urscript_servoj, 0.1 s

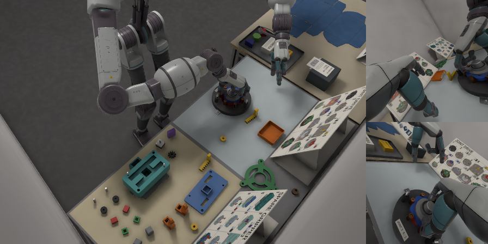R joints 62 33 -80 118 28 -67 49, 529 78 900, 2 2 -100, 80 60 2, 32, tips 22 22 137, 24 94 139, 9 55 86. L joints 73 74 -93 113 62 1 9, 620 259 968, 37 -34 -87, -64 58 -50, 73, tips 21 6 153, 21 -122 154, 9 -54 93. Torso joints 553. Base. Camera 1150 -829 2249, -40 38 -83, 66 75 3
servoj([1.0776, 0.5802, -1.3986, 2.0661, 0.4919, -1.1687, 0.8564]) # right
rq_move(185) # right
set_thumb([0.022, 0.022, 0.137]) # right
set_index([0.024, 0.094, 0.139]) # right
set_middle([0.009, 0.055, 0.086]) # right
servoj([1.2768, 1.2973, -1.6198, 1.9643, 1.0849, 0.0094, 0.1574]) # left
rq_move(98) # left
set_thumb([0.021, 0.006, 0.153]) # left
set_index([0.021, -0.122, 0.154]) # left
set_middle([0.009, -0.054, 0.093]) # left
set_torso([0.553])
set_base([0.000, 0.000, 0.0000])

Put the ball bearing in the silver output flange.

servoj([1.0883, 0.5816, -1.3903, 2.0782, 0.5076, -1.1871, 0.8540]) # right
rq_move(173) # right
set_thumb([0.021, 0.018, 0.140]) # right
set_index([0.023, 0.098, 0.141]) # right
set_middle([0.009, 0.055, 0.092]) # right
servoj([1.2786, 1.2982, -1.6179, 1.9656, 1.0850, 0.0082, 0.1575]) # left
rq_move(97) # left
set_middle([0.009, -0.054, 0.092]) # left
